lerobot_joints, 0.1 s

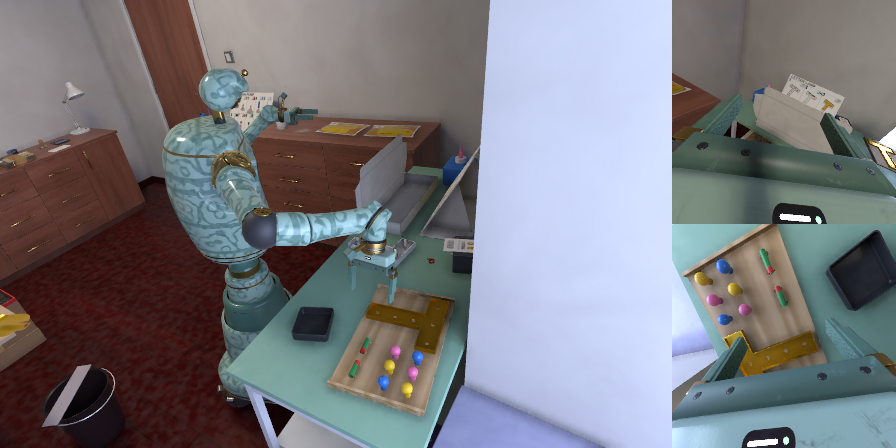R joints 56 88 -64 100 114 -109 10, 333 -563 163, -20 -17 -96, -61 80 -2, 110. L joints -9 49 41 123 -98 52 -36, 462 409 397, 89 -44 -7, -44 -90 7, 110. Torso joints 348. Base. Camera 81 -1339 882, 20 83 -52, 95 -30 -13
{"right_j1.pos": 56.4, "right_j2.pos": 88.4, "right_j3.pos": -64.3, "right_j4.pos": 99.5, "right_j5.pos": 113.9, "right_j6.pos": -108.9, "right_j7.pos": 10.1, "right_grip.pos": 100, "left_j1.pos": -8.9, "left_j2.pos": 48.8, "left_j3.pos": 40.7, "left_j4.pos": 122.8, "left_j5.pos": -98.2, "left_j6.pos": 52.0, "left_j7.pos": -36.4, "left_grip.pos": 100, "t1.pos": 348.4, "forward.pos": 0.0, "left.pos": 0.0, "turn_left.pos": 0.0}

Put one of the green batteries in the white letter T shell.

{"right_j1.pos": 58.6, "right_j2.pos": 87.6, "right_j3.pos": -69.1, "right_j4.pos": 99.0, "right_j5.pos": 112.8, "right_j6.pos": -109.9, "right_j7.pos": 10.0, "right_grip.pos": 100, "left_j1.pos": -9.0, "left_j2.pos": 48.6, "left_j3.pos": 40.4, "left_j4.pos": 122.7, "left_j5.pos": -98.2, "left_j6.pos": 51.8, "left_j7.pos": -36.8, "left_grip.pos": 100, "t1.pos": 350.3, "forward.pos": 0.0, "left.pos": -0.1, "turn_left.pos": 0.0}
